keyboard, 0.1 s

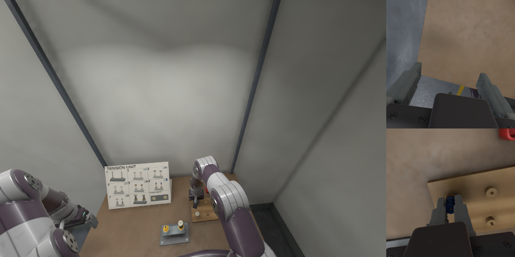R 21 914 449, 1 100 -1, 100 -1 10, 15. L -515 722 240, 0 100 0, 97 0 23, 94. Base. Camera 959, 0 56 83, 100 0 0

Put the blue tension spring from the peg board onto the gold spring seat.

R> a3 r12 s3 x6
